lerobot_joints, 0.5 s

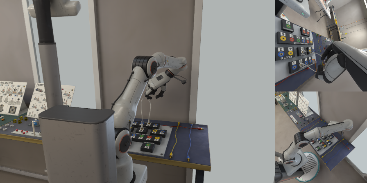R joints 18 36 64 -96 -125 67, 674 -27 1078, 36 30 -88, -64 77 0, 11, tips 24 43 154, 25 90 157, 9 61 105, -14 57 93, -30 55 85. Torso joints 500. Base. Camera -601 -310 1477, 92 28 -26, 29 -96 -2
{"j1.pos": 17.5, "j2.pos": 36.0, "j3.pos": 64.1, "j4.pos": -95.6, "j5.pos": -124.8, "j6.pos": 66.9, "grip.pos": 8, "thumb_x.pos": 24.5, "thumb_y.pos": 43.3, "thumb_z.pos": 154.2, "index_x.pos": 24.6, "index_y.pos": 90.1, "index_z.pos": 156.7, "middle_x.pos": 9.0, "middle_y.pos": 61.4, "middle_z.pos": 104.8, "ring_x.pos": -13.7, "ring_y.pos": 57.3, "ring_z.pos": 93.2, "little_x.pos": -30.0, "little_y.pos": 55.1, "little_z.pos": 84.5, "t1.pos": 500.0, "forward.pos": 0.0, "left.pos": 0.0, "turn_left.pos": 0.0}

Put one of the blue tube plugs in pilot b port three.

{"j1.pos": 24.5, "j2.pos": 30.3, "j3.pos": 73.7, "j4.pos": -102.1, "j5.pos": -123.8, "j6.pos": 73.7, "grip.pos": 8, "thumb_x.pos": 24.7, "thumb_y.pos": 42.7, "thumb_z.pos": 154.3, "index_x.pos": 24.7, "index_y.pos": 90.3, "index_z.pos": 156.5, "middle_x.pos": 8.9, "middle_y.pos": 61.8, "middle_z.pos": 104.6, "ring_x.pos": -13.7, "ring_y.pos": 57.3, "ring_z.pos": 93.1, "little_x.pos": -29.6, "little_y.pos": 55.1, "little_z.pos": 84.6, "t1.pos": 499.9, "forward.pos": 0.0, "left.pos": 0.0, "turn_left.pos": 0.0}
